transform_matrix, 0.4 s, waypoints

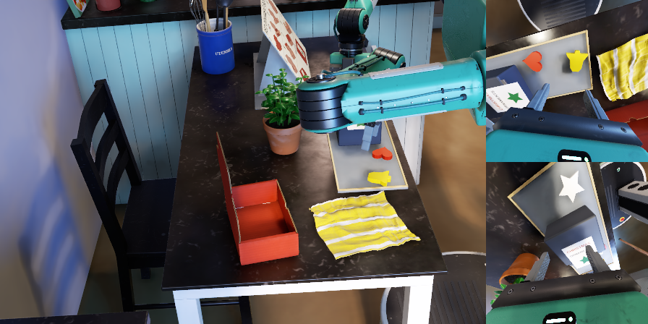R 359 -269 121, 5 30 -95, -95 31 5, 74. L 333 -53 115, 16 0 -99, 39 92 6, 69. Base. Camera 559 1399 1043, 6 -83 -56, -100 -2 -8
right matrix: -0.305 -0.951 0.052 0.359 -0.903 0.306 0.302 -0.269 -0.303 0.045 -0.952 0.121; gripper: 0.074
left matrix: -0.908 0.388 0.159 0.333 0.393 0.919 0.000 -0.053 -0.146 0.063 -0.987 0.115; gripper: 0.069
base: 0.000 0.000 0.000

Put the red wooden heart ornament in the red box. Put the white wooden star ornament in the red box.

right matrix: 0.000 -0.986 -0.166 0.292 -0.975 -0.038 0.220 -0.350 -0.223 0.162 -0.961 0.112
left matrix: -0.863 0.505 0.006 0.276 0.505 0.863 0.001 -0.138 -0.005 0.004 -1.000 0.110
